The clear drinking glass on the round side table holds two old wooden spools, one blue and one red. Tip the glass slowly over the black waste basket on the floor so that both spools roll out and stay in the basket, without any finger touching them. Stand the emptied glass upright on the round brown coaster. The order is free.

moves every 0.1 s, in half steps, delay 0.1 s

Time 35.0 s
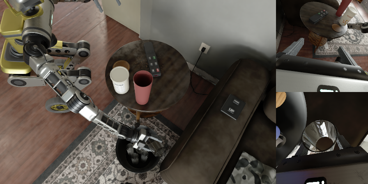C563 R529760297589535472545428554076e431692335 L463673471547553430421489439110e408702542

R501498502477494499500
R501498502478494498500
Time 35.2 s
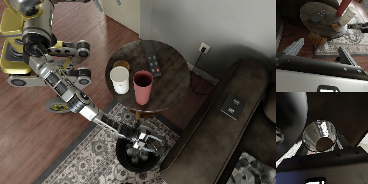C563 R529760297590532472543433560076e431694335 L463673471547553429421489439110e407701542

R502496503478496498500
R502496503478496498500
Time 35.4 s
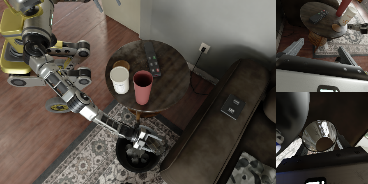C563 R529759297591530471541438567076e431695336 L463673471547553429421489439110e407701542

R502496503483496498500
hold
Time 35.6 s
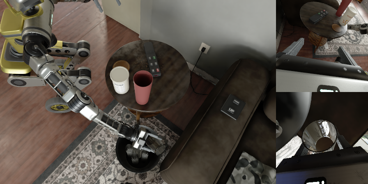C563 R530759298591527470540443572076e431696337 L463673471547553430421489439110e407701542

hold
hold
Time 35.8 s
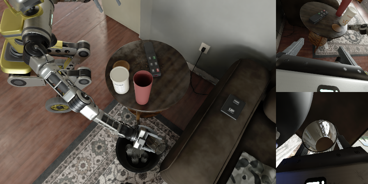C563 R530759298592527470540445573076e431696337 L463673471547553430421489439110e407701542

hold
hold
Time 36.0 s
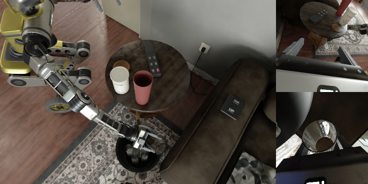C563 R530759298592527470540445573076e431696337 L463673471547553430421489439110e407701542

R500496500
hold
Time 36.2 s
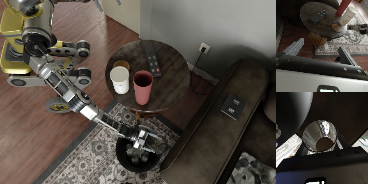C563 R530759298592527470540444573076e431696337 L463673471547553430421489439110e407701542

R502496499
hold
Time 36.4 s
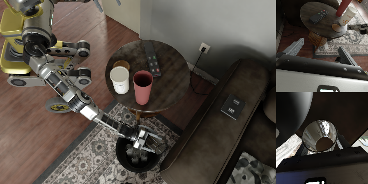C563 R530759298592527470540444573076e431695337 L463673471547553430421489439110e407701542

hold
hold
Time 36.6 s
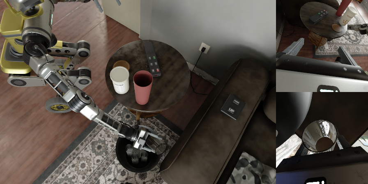C563 R530759298592527470540444573076e431696337 L463673471547553430421489439110e407701542

hold
R494480494507498501500
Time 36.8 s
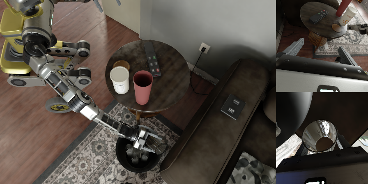C563 R530759298592527470540444573076e431696337 L463673471547553430421489439110e407701542

R488456486516496500500
R478426478525494500500
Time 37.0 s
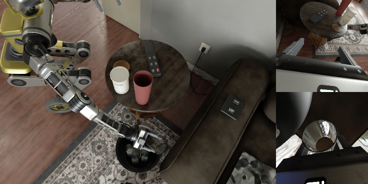C563 R529757297592528472540442571076e429690332 L463673471547553430421489439110e407701542

R470412480531494503500
R461400480536496503500
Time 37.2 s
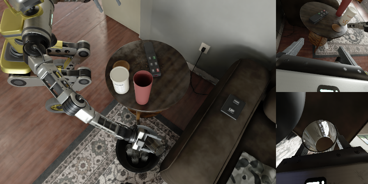C563 R527749295592532477538435566076e423681324 L463673471547553429421489439110e407701542

R458398487536498503500
R457396492536500503500
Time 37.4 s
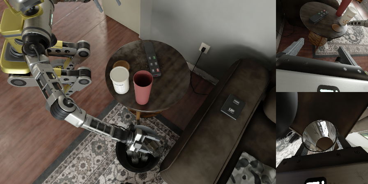C563 R522738293592536483539427557076e414673317 L463673471547553429421489439110e407702542

R456394500537502504500
R453394506536506503500
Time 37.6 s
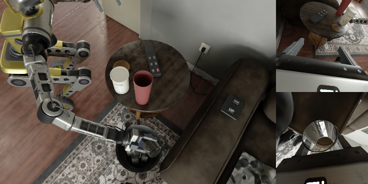C563 R517728292591539487541421546076e404669312 L463673471547553429421489439110e407702542

R451396514534508504500
R450398521532510505500
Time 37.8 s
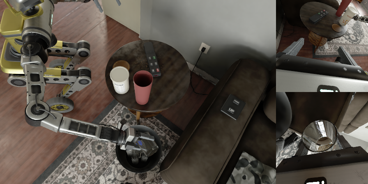C563 R512717293590542491543416534076e394667310 L463673471547553429421489439110e407702542

R451398528531512503500e429502492
R452400536533514502500e438510496
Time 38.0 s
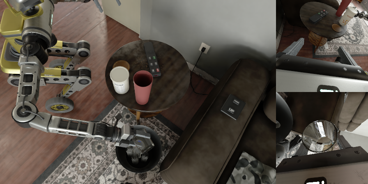C563 R507706296589545492546414522076e386667309 L463673471547553429421489439110e408702542

R453404543531516503500e449514499
R454408553531516503500
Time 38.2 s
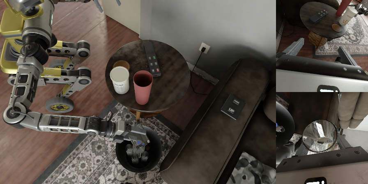C563 R502696300588547492548413509076e380668309 L463673471547553429421489439110e408701542

R457412561531516503500
R460416568529518502500
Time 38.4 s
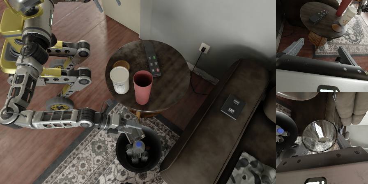C563 R497687305587549493549413495076e377669309 L463673471547553429421489439110e408702542

R462420574527520503500
R463426581528520500500
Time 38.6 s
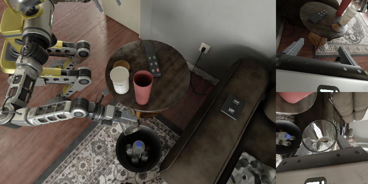C563 R492679313586551492549415483076e376669309 L463673471547553429421489439110e408702542

R466430586528520500500
R468436589528520500500
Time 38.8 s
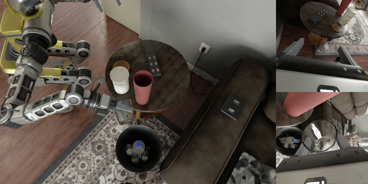C563 R488671321585552490548417470076e378669309 L463673471547553429421489439110e408702542

R471440595526522501500
R472446596527524499500
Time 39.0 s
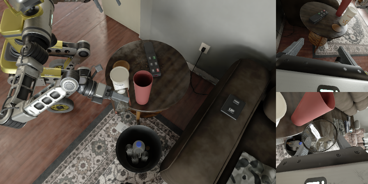C563 R485665331584554489545421458076e383667309 L463673471547553430421489439110e408702542

R474450600527526499500
R476458601527526499500
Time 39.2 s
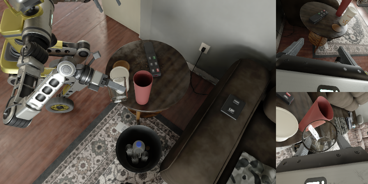C563 R482659341583555487540426447076e390664309 L463673471547553430421489439110e408701542

R480464599527526499500
R481474593528528496500e591456531
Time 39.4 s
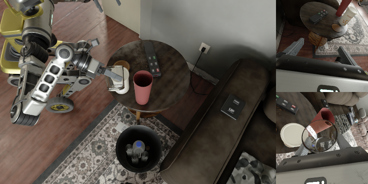C563 R480655351581556484535431436076e400661311 L463673471547553430421489439110e408701542

R484482589525528495500e586448539
R489488582524528493500
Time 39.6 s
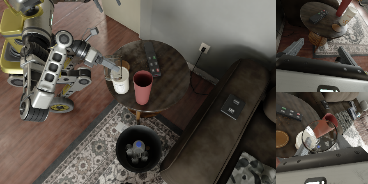C563 R478653361580556481526438426076e410655315 L463673471547553430421489439110e408702542

R492498576525530495500
R493508566524530493500
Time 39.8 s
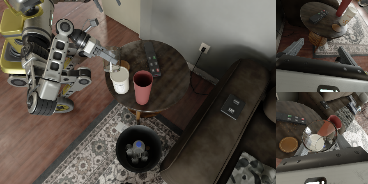C563 R477652369579556478516445418076e418651320 L463673471547553430421489439110e408701542

R495514560524530493500e552458547
R497522552523530492500e538456543
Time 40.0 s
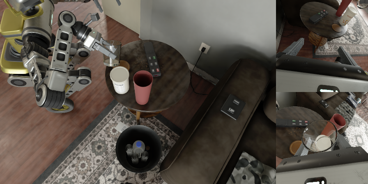C563 R476654376578557474506452413076e424647325 L463673471547553430421489439110e408701542

R500526544522530490500e530458541
R502534536522530490500e524464539
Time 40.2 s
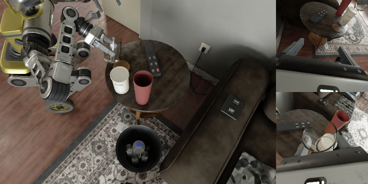C563 R476656382577556470494459409076e428642330 L463673471547553430421489439110e408701542

R503538533522530490500e522464538
R504544528522530490500e520468539
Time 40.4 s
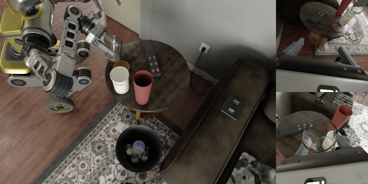C563 R477660385575556465482467407076e430639334 L463673471547553430421489439110e408702542

R507548524521530488500e520472539
R508554518521530488500e519474542
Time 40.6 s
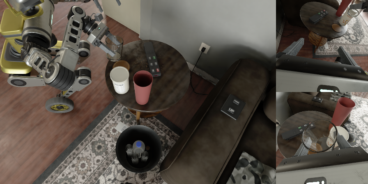C563 R477665388573556462470475408076e432636338 L463673471547553430421489439110e408702542

R509558516518532487500e522476543
R509562511518532487500e522480547
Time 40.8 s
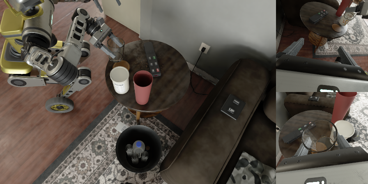C563 R478672390571555457459484410076e435633343 L463673471547553430421489439110e408701542

R509566508518530487500e521486545
R507560505515524487500e519490538
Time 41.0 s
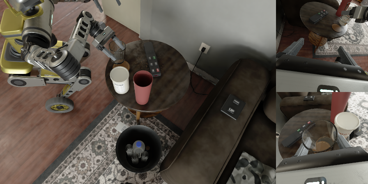C563 R479679391569555452448491415076e437631348 L463673471547553430421489439110e408702542

R505548502510518490500e515494531
R503526501e507496517
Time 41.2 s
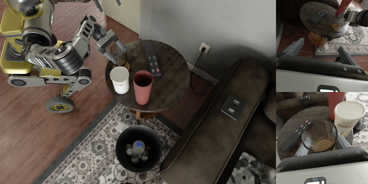C563 R480685391567554450441498419076e439631352 L463673471547553430421489439110e408701542

Re501498506
hold
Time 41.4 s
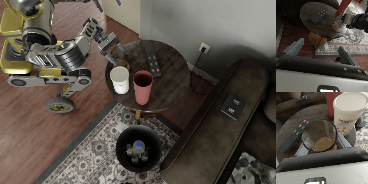C563 R481688391567554449439500421076e439631353 L463673471547553430421489439110e408702542

hold
R500514500
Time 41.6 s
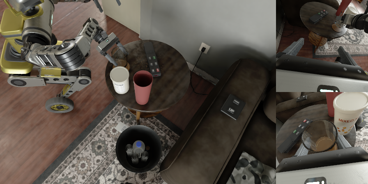C563 R481687391567554449439500421076e439631353 L463673471547553430421489439110e408702542

R500530500
R500532500
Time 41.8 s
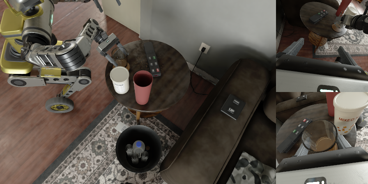C563 R481691391567554449439500421076e441632353 L463673471547553430421489439110e408702542

R498522501
R498514501
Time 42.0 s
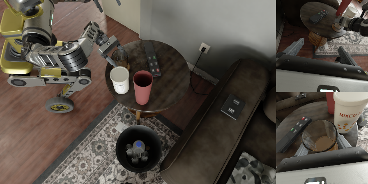C563 R481693391567554449439500421076e442634354 L463673471547553430421489439110e408702542

R498510501
R500504500
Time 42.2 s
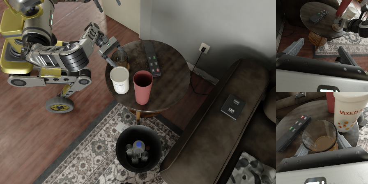C563 R481695391567554449439500421076e442635354 L463673471547553430421489439110e408702542

hold
hold
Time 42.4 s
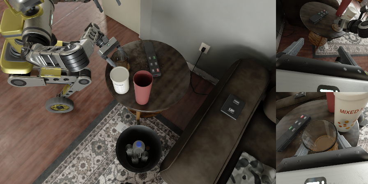C563 R481695391567554449439500421076e442635354 L463673471547553429421489439110e408702542

hold
R500500500500502500524
hold
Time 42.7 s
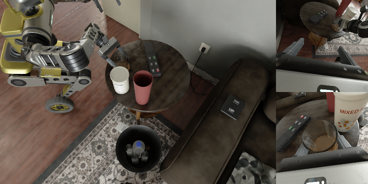C563 R481695391567554449439500421079e442635354 L463673471547553429421489439110e408702542

R498502501501500502500
hold
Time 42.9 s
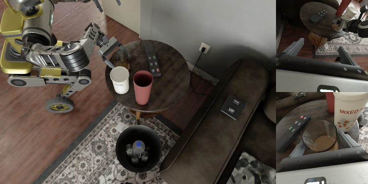C563 R481695391566554448439500421100e442635354 L463673471547553429421489439110e408702542

R493494504
R484480512
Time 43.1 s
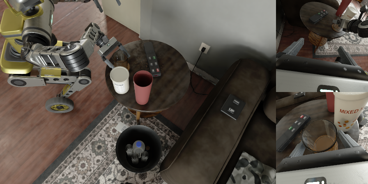C563 R480695391566555449439500421100e442635354 L463673471547553429421489439110e408702542

R470462524e490460526
R455446535e473426545
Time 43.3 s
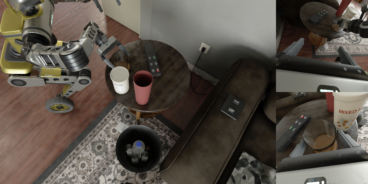C563 R478692393566555449439500421100e441631356 L463673471547553430421489439110e408702542

R446434542500500500510e456406557
R444432543e440402557
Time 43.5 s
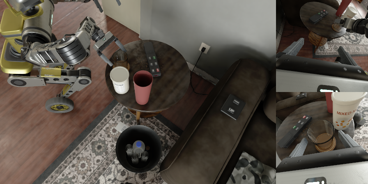C563 R473686397566555449439500421100e437621362 L463673471547553429421489439110e408702542

R452438536e441422545
R464454525e459454525
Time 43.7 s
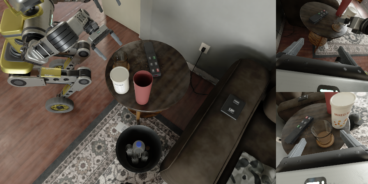C563 R467678402567554449439500421110e430612368 L463673471547553429421489439110e408702542

R478472515
R492488507
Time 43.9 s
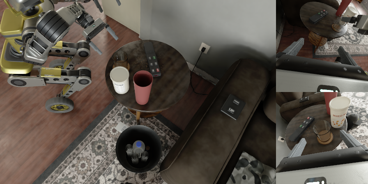C563 R464674404566555449439500421110e428609369 L463673471547553429421489439110e408701542

hold
hold
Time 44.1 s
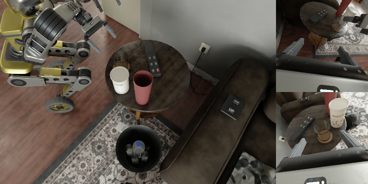C563 R463673405566555449439500421110e428609369 L463673471547553429421489439110e408702542

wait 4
R500502500
hold
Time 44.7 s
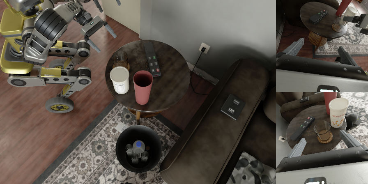C563 R463673405566555449439500421110e428609369 L463673471547553429421489439110e408701542

hold
hold
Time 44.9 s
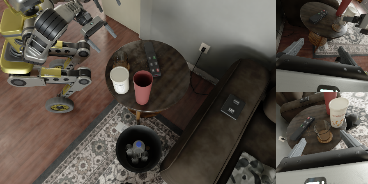C563 R463673405566555449439500421110e428609369 L463673471547553430421489439110e408701542

hold
hold
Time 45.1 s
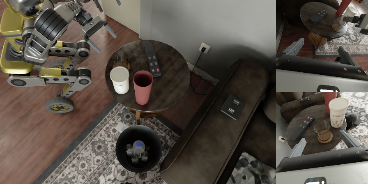C563 R463673405566555449439500421110e428609369 L463673471547553430421489439110e408701542

hold
hold
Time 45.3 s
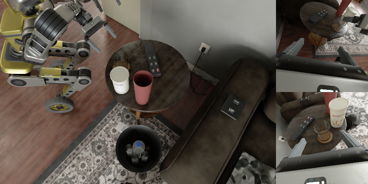C563 R463673405566555449439500421110e428609369 L463673471547553429421489439110e408701542

hold
hold
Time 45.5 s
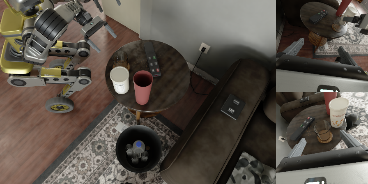C563 R463673405566555449439500421110e428609369 L463673471547553429421489439110e408701542

done
